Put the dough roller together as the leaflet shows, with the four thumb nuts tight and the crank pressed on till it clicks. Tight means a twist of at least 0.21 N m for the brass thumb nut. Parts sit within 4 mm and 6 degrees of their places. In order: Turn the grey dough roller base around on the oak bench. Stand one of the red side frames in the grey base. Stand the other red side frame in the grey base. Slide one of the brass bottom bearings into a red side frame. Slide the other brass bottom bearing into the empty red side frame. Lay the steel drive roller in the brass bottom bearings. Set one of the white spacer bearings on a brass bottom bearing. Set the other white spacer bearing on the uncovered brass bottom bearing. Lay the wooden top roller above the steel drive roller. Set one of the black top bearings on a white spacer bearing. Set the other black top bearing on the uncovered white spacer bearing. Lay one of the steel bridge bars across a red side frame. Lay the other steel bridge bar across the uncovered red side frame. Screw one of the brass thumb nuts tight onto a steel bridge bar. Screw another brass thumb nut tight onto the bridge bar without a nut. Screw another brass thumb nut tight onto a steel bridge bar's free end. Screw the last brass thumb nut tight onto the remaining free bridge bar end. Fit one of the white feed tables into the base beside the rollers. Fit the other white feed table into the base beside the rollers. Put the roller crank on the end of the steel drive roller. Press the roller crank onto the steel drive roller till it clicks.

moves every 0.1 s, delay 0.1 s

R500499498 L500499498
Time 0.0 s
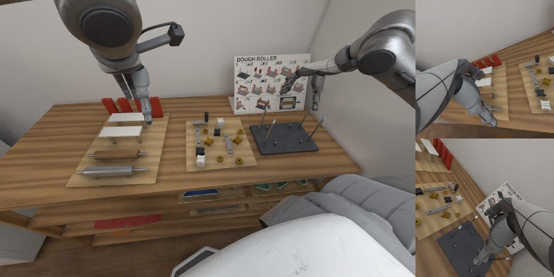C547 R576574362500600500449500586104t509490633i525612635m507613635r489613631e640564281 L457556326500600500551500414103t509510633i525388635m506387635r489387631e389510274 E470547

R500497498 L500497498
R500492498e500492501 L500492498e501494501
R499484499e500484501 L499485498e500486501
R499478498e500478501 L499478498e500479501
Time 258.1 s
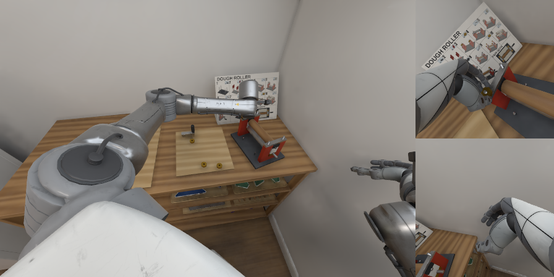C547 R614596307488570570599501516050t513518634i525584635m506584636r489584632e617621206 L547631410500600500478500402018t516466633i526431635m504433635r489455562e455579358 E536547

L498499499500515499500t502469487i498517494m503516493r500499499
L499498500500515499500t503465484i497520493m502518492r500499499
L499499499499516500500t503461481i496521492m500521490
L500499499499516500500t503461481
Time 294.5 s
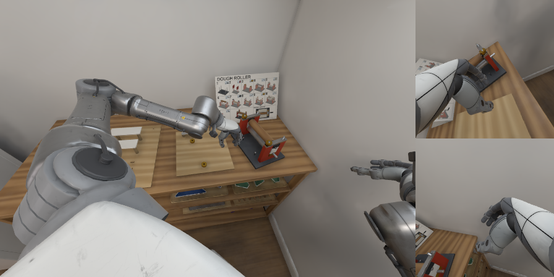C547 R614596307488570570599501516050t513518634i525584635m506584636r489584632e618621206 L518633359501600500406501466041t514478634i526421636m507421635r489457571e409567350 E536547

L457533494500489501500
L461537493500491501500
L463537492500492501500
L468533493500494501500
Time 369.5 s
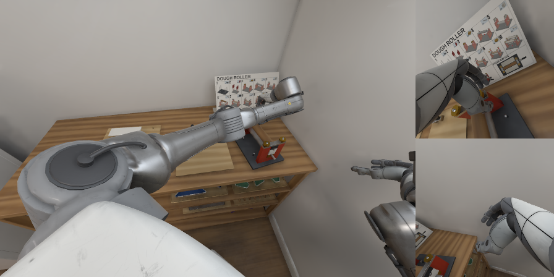C547 R613596307488570570599501516050t513518634i525584635m506584636r489584632e616620207 L574631419499600500532500405041t514478634i526421636m507420635r489456571e511583337 E536547

L464498498
L461499488
L476499480
L499499473
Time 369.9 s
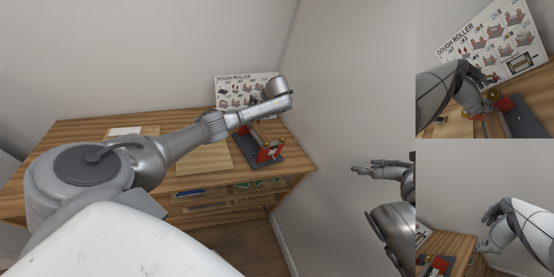C547 R614596306488570570599501516050t513518634i525584635m506584636r489584632e618620206 L562630416500600501532500405041t514478634i526421635m507421635r489456571e497593342 E536547

L527500484
L544501502e553461486
L533498519
L509497525
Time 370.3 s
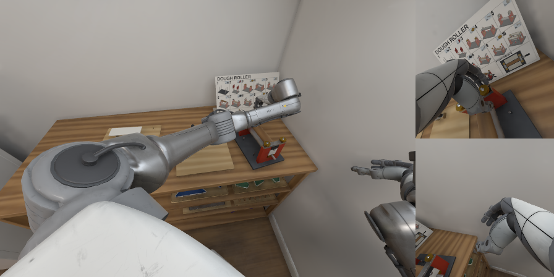C547 R614596307488571570599501516050t513518634i525584635m506584636r489584632e618621206 L573631415500600500532500405043t514478634i526420636m506417636r489456571e506589339 E536547

L483498514
L468497497e467530510
L467498488
L487498490
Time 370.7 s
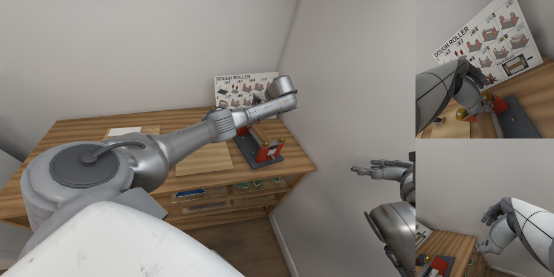C547 R613596306488570570599501516050t513518634i525584635m506584636r489584632e617621206 L566631419500600500532500405041t514478634i526421635m507421635r489456571e505587340 E536547

L508499493
L512499495
hold
hold
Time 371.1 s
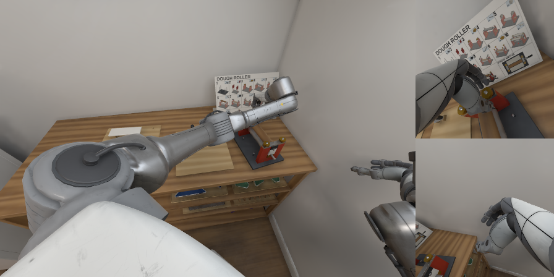C547 R613596307488570570599501516050t513518634i525584635m506584636r489584632e617621207 L568631417500600500532500405040t514478634i526421635m507421635r489456571e503590339 E536547

hold
hold
L499499499
L501499499
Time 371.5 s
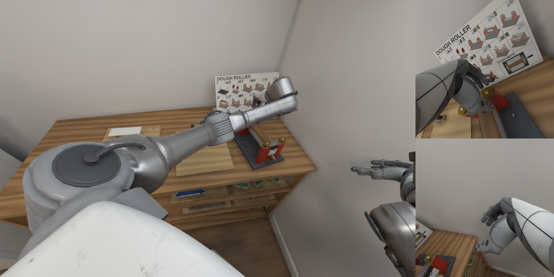C547 R614596306488570570599501516050t513518634i525584635m506584636r489584632e617621206 L568631417500600500532500405040t514478634i526421635m507421635r489456571e504590339 E536547

hold
hold
L498499499
hold
hold
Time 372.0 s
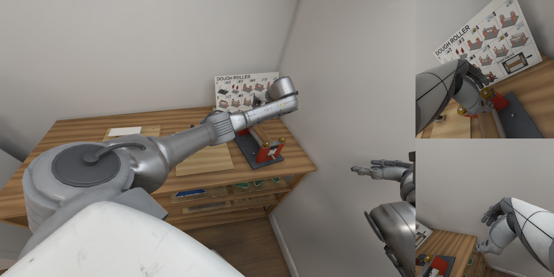C547 R613596306488570570599501516050t513518634i525584635m506584636r489584632e617621206 L568631417500600500532500405040t514478634i526421635m507421635r489456571e504590339 E536547

L490499496
L478499492
L478500488500499499500
L491499486
